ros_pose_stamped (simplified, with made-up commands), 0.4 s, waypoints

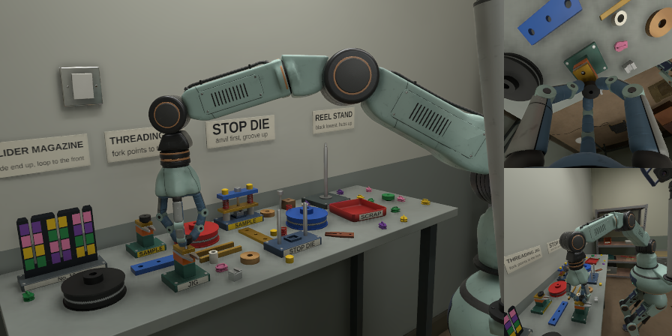R 454 438 104, -3 -1 -100, -94 -34 3, 22, tips 0 -15 145, 19 11 146, -17 10 147. Base. Camera -243 922 414, 70 -69 -20, -71 -70 -4
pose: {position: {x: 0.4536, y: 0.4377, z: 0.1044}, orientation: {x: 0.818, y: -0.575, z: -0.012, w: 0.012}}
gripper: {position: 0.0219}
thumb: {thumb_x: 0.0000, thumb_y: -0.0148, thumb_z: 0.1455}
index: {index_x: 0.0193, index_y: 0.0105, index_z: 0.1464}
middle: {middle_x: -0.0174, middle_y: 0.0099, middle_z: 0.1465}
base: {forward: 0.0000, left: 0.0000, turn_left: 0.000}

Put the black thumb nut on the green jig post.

pose: {position: {x: 0.4533, y: 0.4380, z: 0.0982}, orientation: {x: 0.818, y: -0.575, z: -0.013, w: 0.013}}
gripper: {position: 0.0160}
thumb: {thumb_x: 0.0000, thumb_y: -0.0148, thumb_z: 0.1461}
index: {index_x: 0.0193, index_y: 0.0105, index_z: 0.1470}
middle: {middle_x: -0.0175, middle_y: 0.0100, middle_z: 0.1476}
base: {forward: -0.0001, left: 0.0001, turn_left: 0.000}
